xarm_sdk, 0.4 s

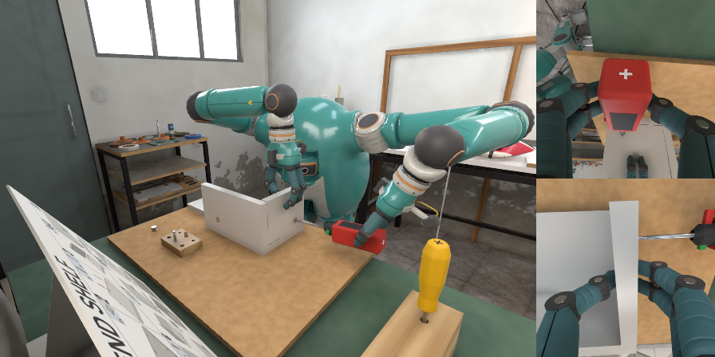R 451 122 119, 2 4 -100, 15 99 4, 11, tips 0 -14 144, 12 14 146, -12 14 146. L 448 315 75, -6 -46 -88, 99 -14 0, 35, tips 0 25 144, 12 -27 146, -12 -27 146. Base. Camera 1002 433 391, -80 -51 -32, -53 84 -3
right.set_servo_cartesian([450.8, 121.8, 118.8, 177.9, 0.7, 171.5])
right.set_gripper_position(75)
right.move_thumb(0.0, -14.1, 144.2)
right.move_index(11.5, 14.3, 145.9)
right.move_middle(-11.5, 14.0, 145.6)
left.set_servo_cartesian([448.0, 314.9, 75.2, 179.9, 27.8, 81.7])
left.set_gripper_position(239)
left.move_thumb(0.0, 25.2, 144.4)
left.move_index(11.5, -27.4, 146.0)
left.move_middle(-11.5, -27.4, 146.2)
base.move(0.0, 0.0, 0.0)

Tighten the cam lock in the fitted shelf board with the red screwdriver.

right.set_servo_cartesian([451.6, 122.1, 107.8, 178.2, 0.5, 171.7])
right.set_gripper_position(3)
right.move_thumb(0.0, 15.1, 128.0)
right.move_index(11.5, -9.9, 134.9)
right.move_middle(-11.5, -9.1, 135.6)
left.set_servo_cartesian([448.0, 307.1, 75.3, 179.9, 28.2, 81.7])
left.set_gripper_position(138)
left.move_thumb(0.0, -5.2, 131.0)
left.move_index(11.5, -1.4, 137.1)
left.move_middle(-11.5, -1.4, 137.2)
